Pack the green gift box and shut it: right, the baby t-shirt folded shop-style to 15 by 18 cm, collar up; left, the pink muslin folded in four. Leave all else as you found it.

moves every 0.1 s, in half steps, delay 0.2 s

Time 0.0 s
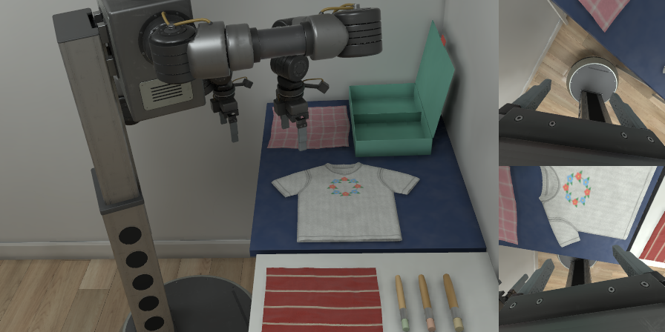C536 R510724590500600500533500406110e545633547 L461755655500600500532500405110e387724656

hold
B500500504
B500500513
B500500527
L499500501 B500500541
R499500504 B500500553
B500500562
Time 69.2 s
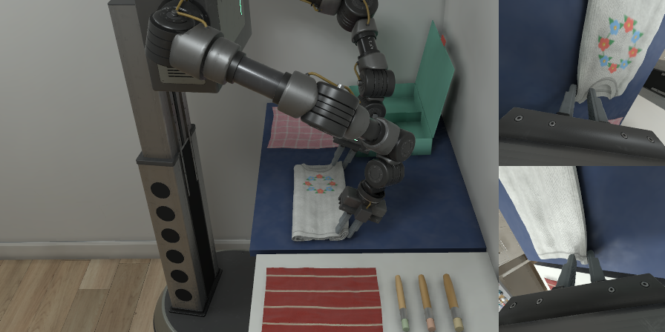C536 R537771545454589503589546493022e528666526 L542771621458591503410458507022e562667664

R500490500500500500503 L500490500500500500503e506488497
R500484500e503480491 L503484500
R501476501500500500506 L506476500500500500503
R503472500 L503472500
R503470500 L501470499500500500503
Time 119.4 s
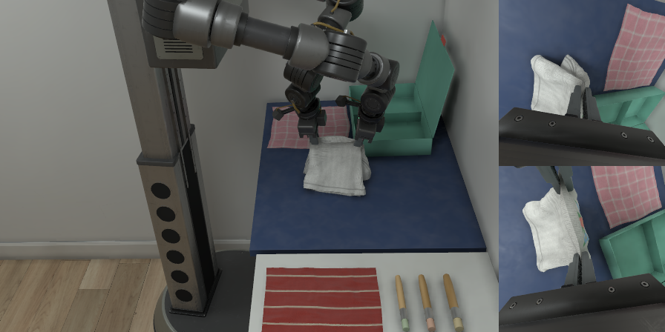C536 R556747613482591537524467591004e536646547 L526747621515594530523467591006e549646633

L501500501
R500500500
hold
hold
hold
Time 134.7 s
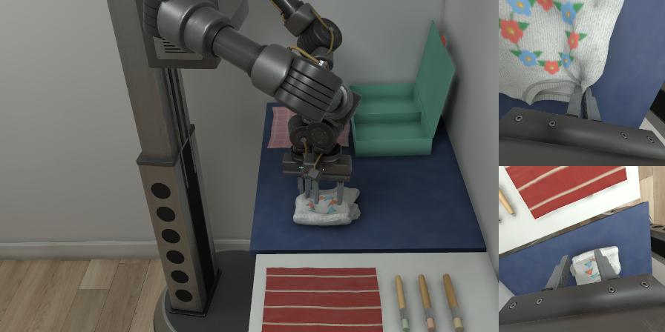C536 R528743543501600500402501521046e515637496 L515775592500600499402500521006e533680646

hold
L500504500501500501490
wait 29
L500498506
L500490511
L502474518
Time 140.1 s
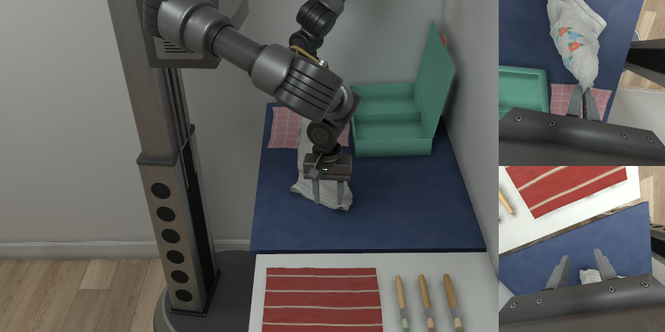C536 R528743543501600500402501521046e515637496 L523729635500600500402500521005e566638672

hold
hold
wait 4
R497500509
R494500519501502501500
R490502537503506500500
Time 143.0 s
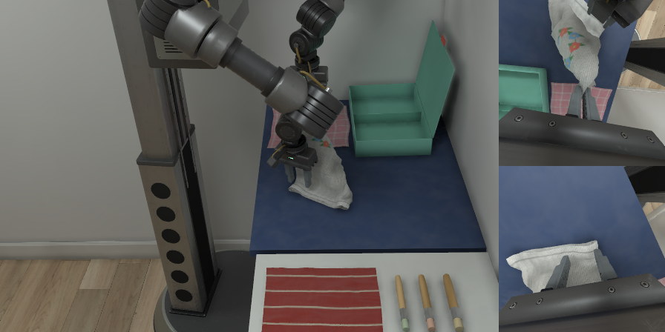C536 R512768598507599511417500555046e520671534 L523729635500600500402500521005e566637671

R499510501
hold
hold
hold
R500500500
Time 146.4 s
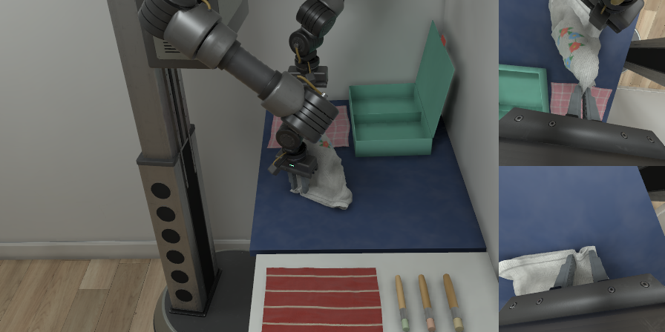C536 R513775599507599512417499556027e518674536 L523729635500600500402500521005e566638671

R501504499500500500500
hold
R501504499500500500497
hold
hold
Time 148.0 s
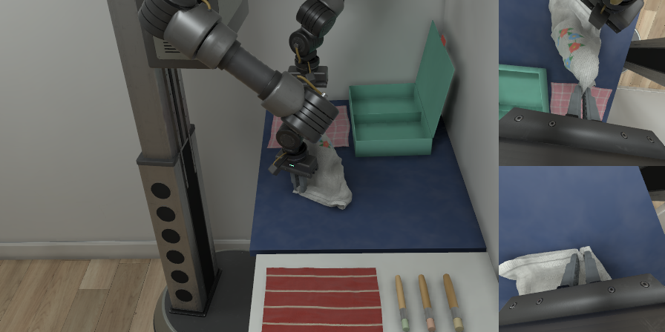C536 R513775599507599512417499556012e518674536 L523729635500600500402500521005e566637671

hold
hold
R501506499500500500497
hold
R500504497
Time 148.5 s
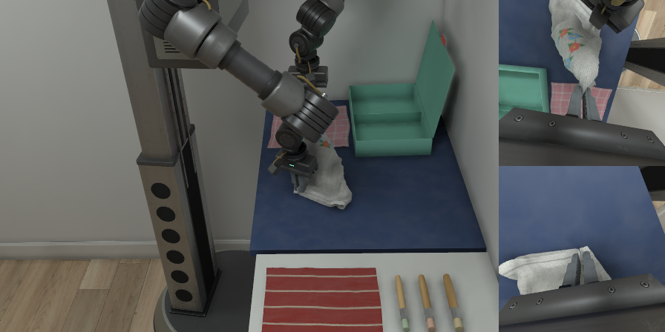C536 R513775599507599511417500556006e518674536 L523729635500600500402500521005e566637671

hold
hold
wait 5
R501498496 L503498497500502500500
R504490490500498500500 L507496496
R508474483499496501500 L515490492
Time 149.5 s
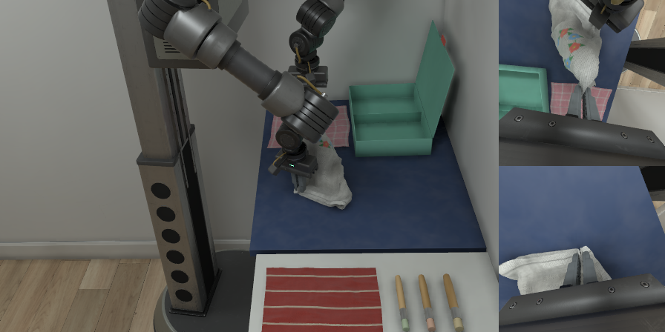C536 R513775599507599512417499556006e518674536 L523729635500600500402500521005e566637671

R513458474499494501500 L522486491
R517446470497492503500 L528484491
R519440465497492503500 L532482489
R520438464497492503500 L534480488
R520440464497490503500 L532480486
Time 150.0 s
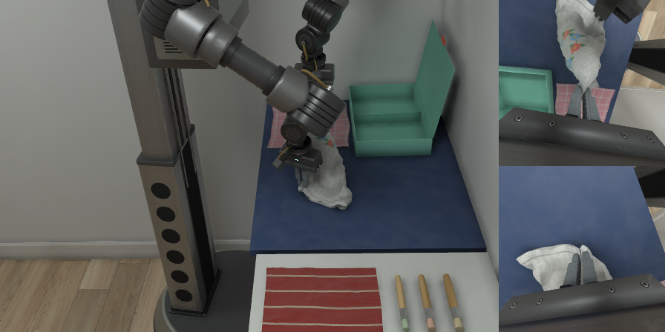C536 R516763592505599510414499551006e522666529 L529725633500600500402500521005e568633673

R520442464497490503500 L532480486500502500500e504472504
R521444463497492503500 L535480486e503468500
R524444462496492502500 L534482488e503472503
R526446464497492500500 L534482488e502480504
R524448465497494500500 L532480486
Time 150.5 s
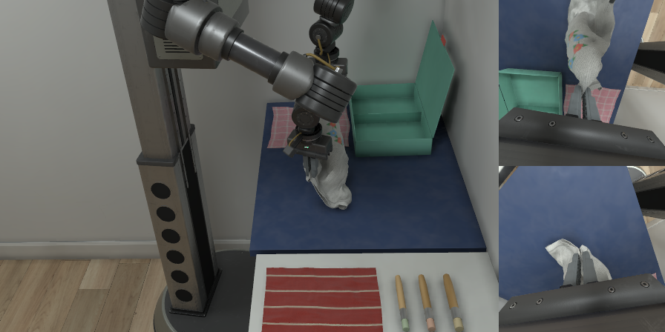C536 R521750583502600509411498545006e526654523 L537721630500600500403500522005e569627674

R526448464497494500500 L534480488
R527448465497492500500 L534480488499502499500
R529450464497492500500 L534480488
R527450465497492500500 L534480488
R529450464496494502500 L531480488
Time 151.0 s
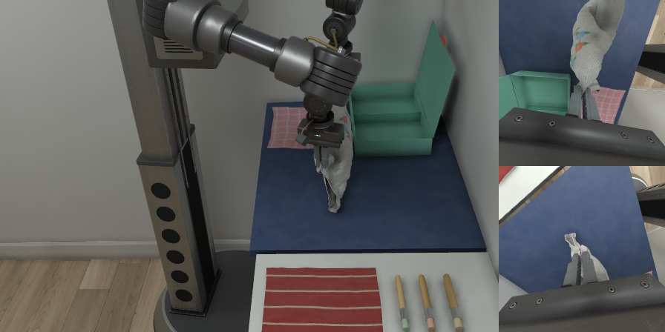C536 R529735573502600506408500538006e528638514 L547715626500600500403500523005e569621676

R529450464496494502500 L532480486
R530452465497494500500 L534480488
R530452465497494500500e495450479 L534480488
R533452462497494500500e494448480 L534480488500502500500
R533454462499494501500 L532480486
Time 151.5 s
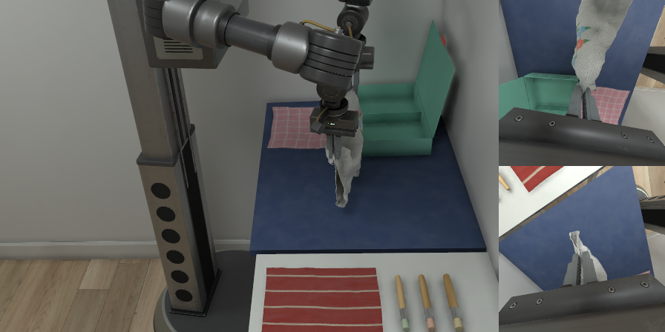C536 R535723565502600504406500534006e527629509 L554711623500600500403500523005e569617676

R533456465499494501500 L534480488
R534456464497494500500 L534480488
R536456465497494500500 L534482488e497468486
R536458465497494500500 L534482488501502499500e495458479
R536460465497494500500 L532480486e495466479
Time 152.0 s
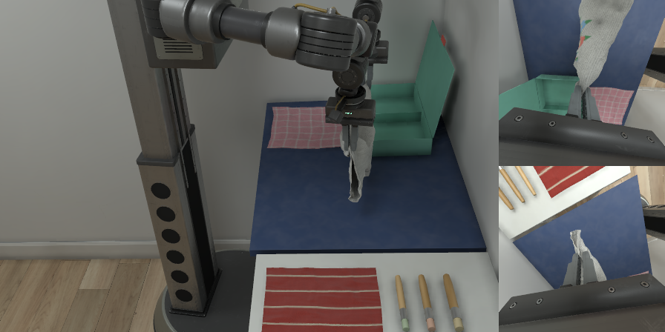C536 R544712555501600502404500529006e524617503 L563706620500600500403500524005e569613675

R533464468497496500500 L529482486e497480486
R529468472497498500500 L527484489
R521478481 L518490495
R514486488 L511492497
R507494496500498500500
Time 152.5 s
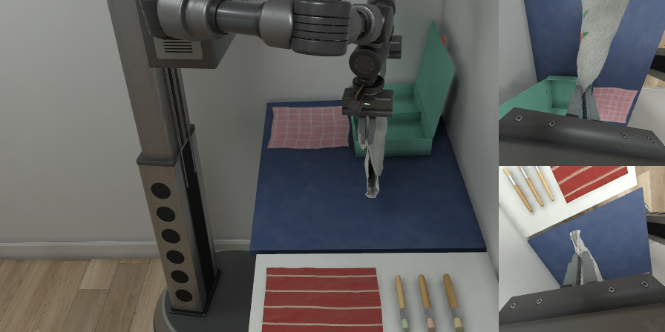C536 R552702547500600500403500526006e522609501 L570701617500600500403500525005e568606671

hold
hold
hold
hold
hold
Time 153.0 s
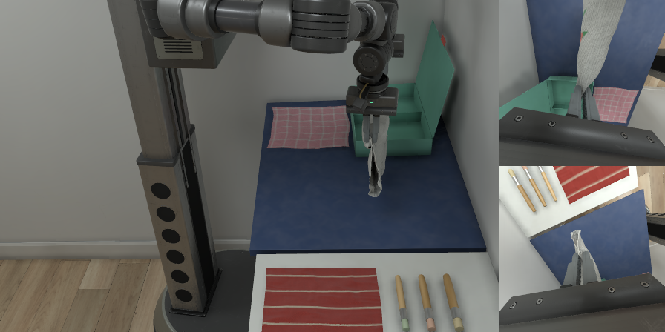C536 R554701546500600500403500525006e522607500 L571701616501600500403501525005e568605671

hold
hold
hold
hold
hold
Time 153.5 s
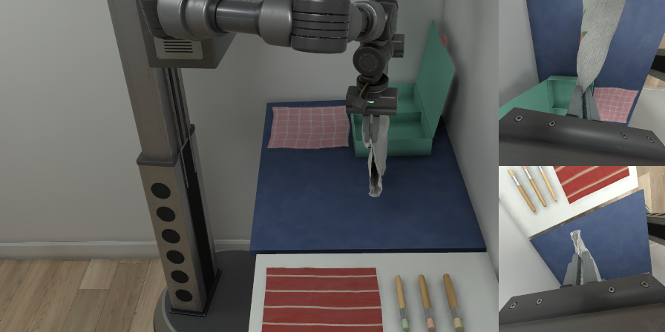C536 R554701546500600500403500525006e522607500 L571701616501600500403500525005e568605671

hold
hold
hold
hold
hold
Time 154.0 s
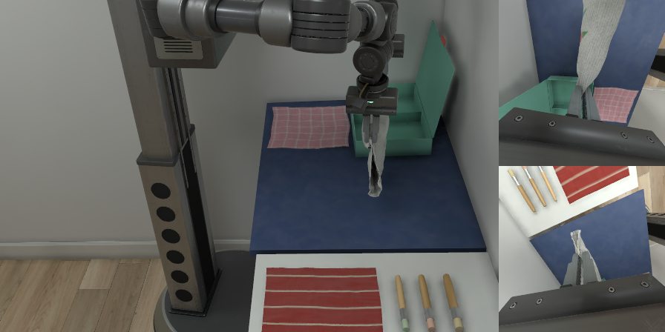C536 R554701546500600500403500525006e522607500 L571701616501600500403500525005e568605671

R500502500 L500504500
R500508500 L500508503
R497516500 L499516504
R497522500 L499524504499500501500
R496530502 L497532506
R494534503499498499500 L495536506
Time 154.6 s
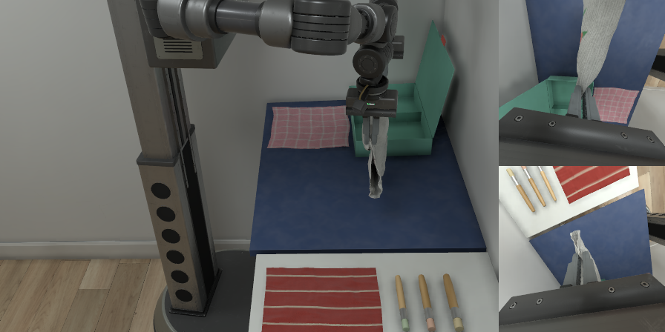C536 R553703546500600500403500525006e522609501 L571702617500600500403500525005e568607671

R492538503 L489538506
R487536505 L485538505
R479538505 L478540506
R469540507 L471540508
R461542507500500497500 L461540510500500497500
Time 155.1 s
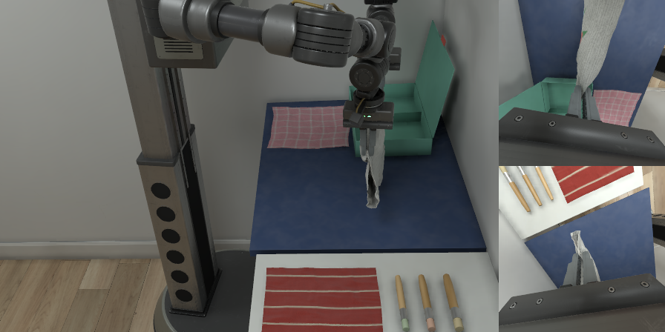C536 R551713547501600500403501524006e523616501 L569713618500600500403500525005e569615672

R456540511498500496500 L456540511
R451540511498500496500 L449542513498500496500e499528499
R448542514e499530501 L448542514
R447544513500500497500 L447542513498500496500
R448544514498500496500 L448542512
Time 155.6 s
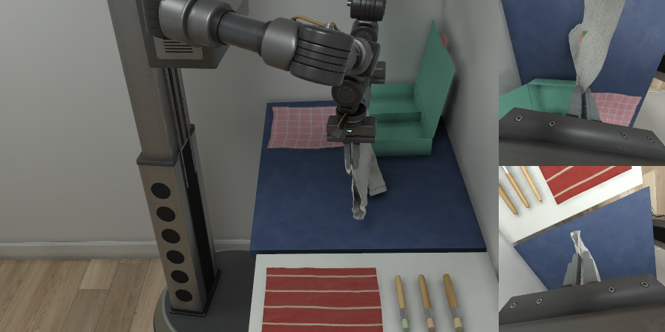C536 R541723549503600499403503524006e522625500 L558723621503600499403503525005e569623672

R448544512498500496500 L448544512500500497500
R451542511498500496500 L452542513498500496500
R455546510498500496500 L455544513498500496500
R458546510500500494500 L456546511498500496500
R461546510 L459546511500500494500
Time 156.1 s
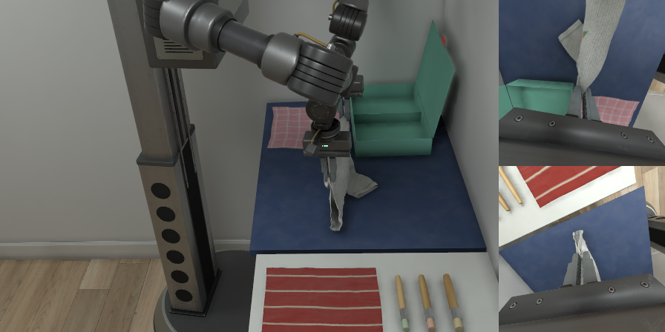C536 R529734552506600498403506524006e521633501 L547733624505600498403506525005e567632670

R459546508498498496500 L461546510500500494500
R461548510498498496500 L462548508500500494500
R461548510498500493500 L462550511498500496500
R462550508 L462548511498500496500e481544488
R464550510500500494500 L462548511498500493500e476556497
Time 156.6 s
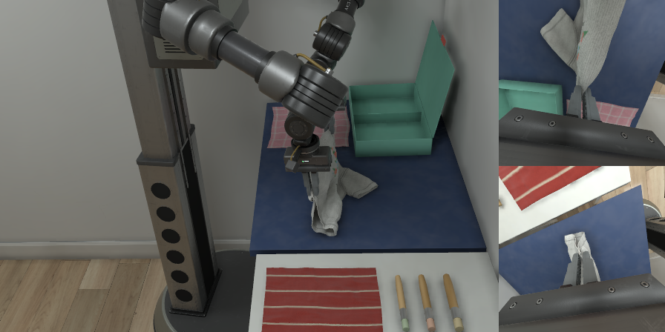C536 R517747555510599497403511524006e517649504 L535747626510599498404510524005e563647668

R464550510498500493500 L462550508498500493500e471570508
R462550508498500493500e469558507 L461552510498500493500
R462550508498500493500e458562498 L462552511498500493500e468562508
R465550508498500493500e455556496 L464548510498500493500e462566520
R466548507 L466546510e464560521
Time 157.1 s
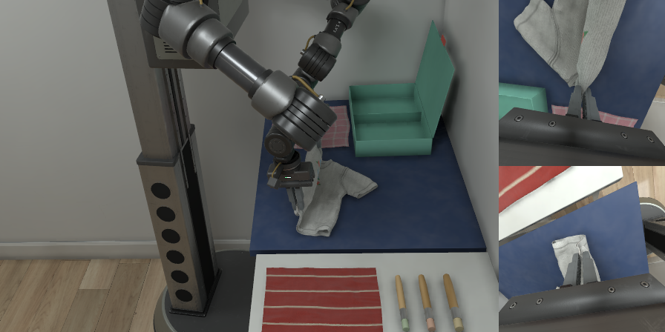C536 R509759557515599496404516524006e512660505 L526759629515599496404515524005e557660668

R472540507498500496500 L472540507498500496500
R479528505498500496500e474528498 L482530505498500496500
R487518505e476520494 L489518503498500496500e483524512
R494508500500500497500 L493508502
hold
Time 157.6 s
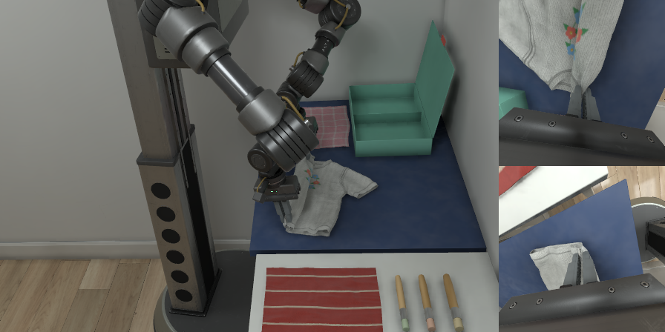C536 R501770559519598494405520524006e504671505 L519769631519598495405520524005e550672671

hold
hold
hold
R500500500
hold
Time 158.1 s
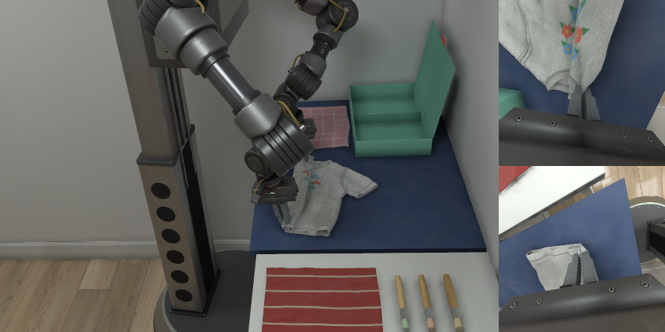C536 R500771559520598494405521524006e502672505 L518770631520598495405520524005e548674672

R500500500500500500505 L500500500500500500510
L500500500500500500506
R500498500500500500516 L501498501500500500517
R500496500
L500496500
R500496500
R500494500 L499494499
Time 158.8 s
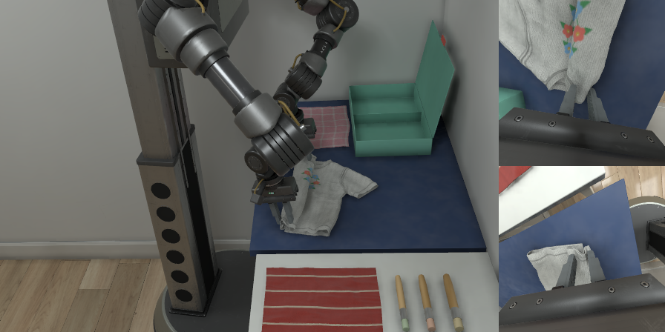C536 R500770559520598495405521524022e502672505 L518770631520598495405520524022e549674672

R500492500 L500492500
R500486500501500501500 L500486500501502501500
R501476501502500504500 L503476500502502504500
R503468500502500504503 L504468498502502504503
R506468500500502506500 L508468497502502504500
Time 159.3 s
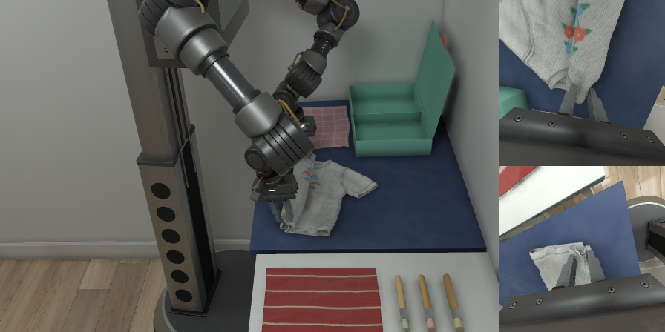C536 R500768559520598495405520524022e502671504 L518768631519598495405520525022e549674672

R507472498500502506508 L511472494503504506505
R513484498502502507500 L520484494502504507500
R518494495503504508506 L528494488503504508506
R527502492503504511500 L541502483502506510500
R534506490503504511506 L552506477502506510506e517474502
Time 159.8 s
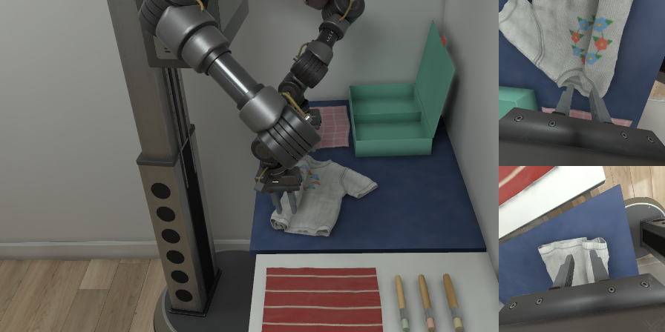C536 R503762559514599496405514526036e506666503 L522761629513599497405513528036e553668672

R538508489503504511500 L560510477502506510500
R535510492503504511504 L556510478505506510504
R529512492503502508500 L545512482503506508500
R521514495502502507500 L531516488502504507500
R515520495502502504500 L522520491500502506500
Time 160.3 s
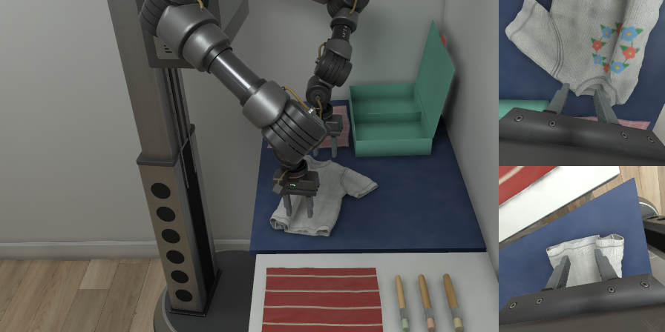C536 R511764557505600499405505530046e508663502 L534763624505600499406505533046e556663672

R511524497502502504500 L517524494502502504500
R507526498 L511526494500502503500
R503524500 L506524497500502503500
R500518500501500501500 L503518500
R500512500 L501512501
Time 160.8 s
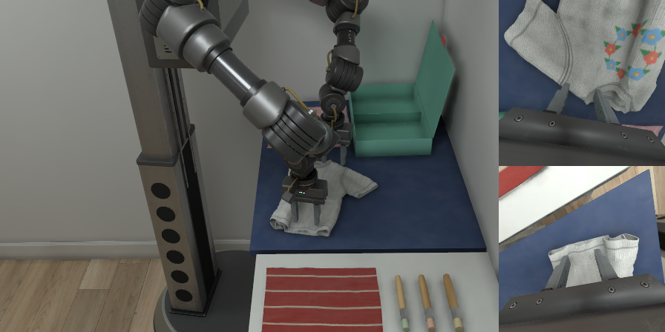C536 R514769556501600500405501531046e508664504 L539769622500600500406500535046e555664670

hold
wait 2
L500500500
R500502500 L500502500
R500504500 L500504500
R500504500 L500504500
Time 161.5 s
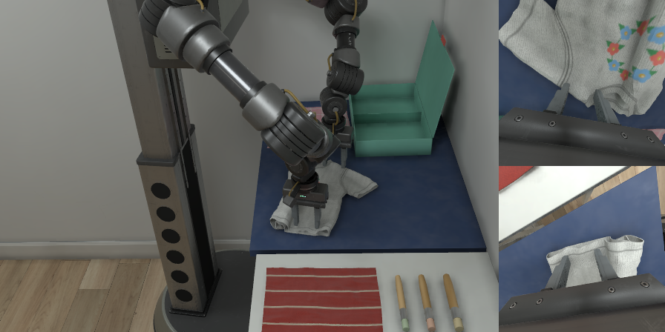C536 R514771556500600500405500531046e507666504 L540772622500600500406500535046e554666670

R500504500 L500504500
R500504500 L500506500
R500506500 L499506499
L499506499
R497504500
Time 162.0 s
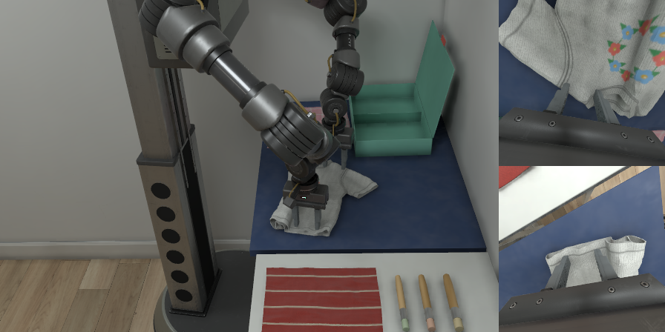C536 R514773556500600500405500531046e507666505 L540773622500600500406500535046e554666670

R497504500 L499504501
R500506500 L499506501
R500506500 L500506500
R500504500500500500496 L500506500500500500494
R500504500 L500504500
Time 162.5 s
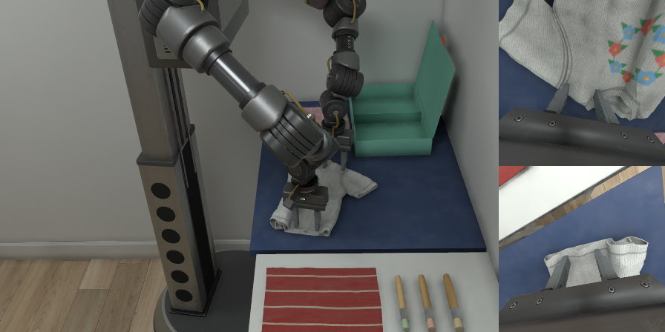C536 R514774555500600500405500531046e507667505 L539774622500600500406500535046e553667670

R500504500500500500495 L500504500
R499506501 L500504500
R500504500500500500497 L500506500500500500497
R500504500 L500506500
R500506500
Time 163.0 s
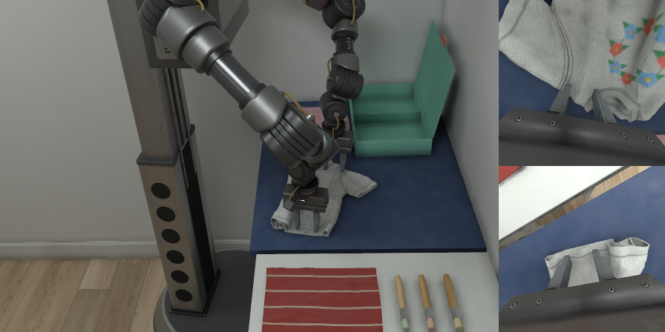C536 R514775556500600500405500531040e506668505 L539775622500600500406500535040e553668669

R500504500
R500504500500500500495 L501504501500500500495
hold
hold
hold
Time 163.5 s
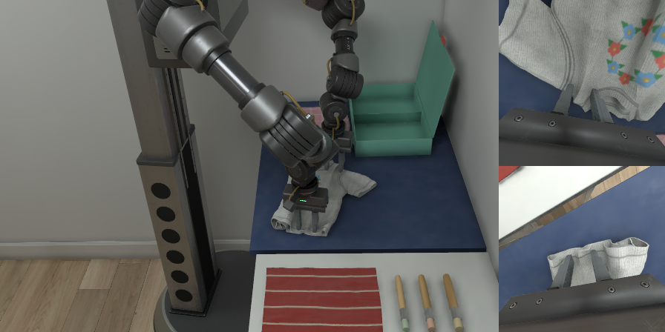C536 R514775556500600500405500531033e506668505 L539775622499600500406500535032e553668669

R500504500499500501496 L501504501501500499497
hold
hold
L501506501
R500504500500500500496 L501506501500500500495
L501504501
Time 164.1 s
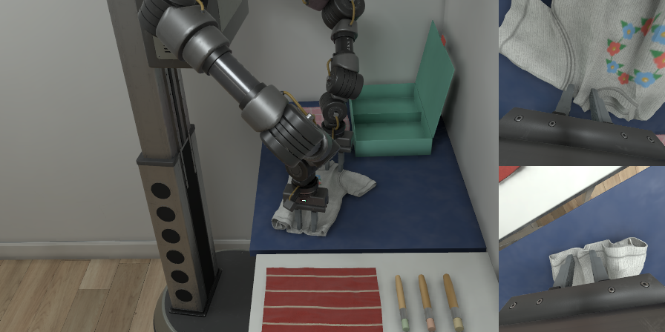C536 R514775556500600500405500531029e507668506 L539775622500600500406500535030e553668669

hold
hold
R500504500500500500495 L500504500500500500496
hold
L501506501
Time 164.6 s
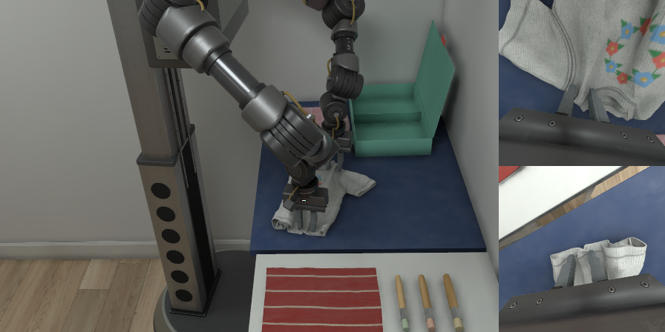C536 R514775556500600500405500531021e507668506 L539775622500600500406500535021e553668669

hold
R500504500501500501497 L501504501500500500496
hold
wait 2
R500504500500500500495 L500506500500500500495
hold
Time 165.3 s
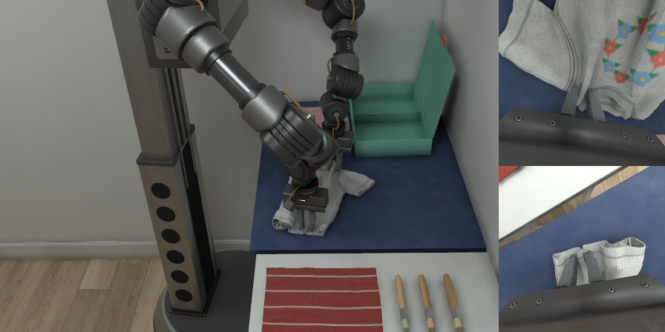C536 R514775556500600500405500531018e507668506 L539775622499600500406499535017e553668669

L500504500
hold
R500504500500500500496 L501504501500500500497
L501506501500500500497
R500504500500500500497 L501504501501500499497
hold
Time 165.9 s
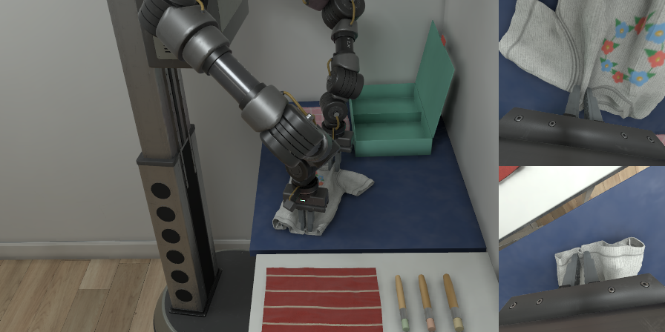C536 R514775556500600500405500531009e507668506 L539775622499600500406499535010e553668669

L500506500
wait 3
R500506500 L500504500
hold
R500504500
hold
hold
L500506500
hold
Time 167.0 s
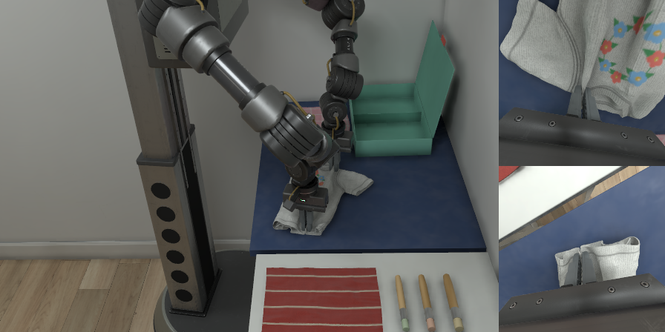C536 R514775556500600500405500531004e507668506 L539775622500600501406500535005e553668669

hold
L500504500
hold
hold
hold
L501506501
hold
hold
L500504500
hold
hold
L500506500
hold
hold
L501504501
hold
hold
L500506500
hold
hold
L500504500
hold
hold
L500506500
hold
L500504500
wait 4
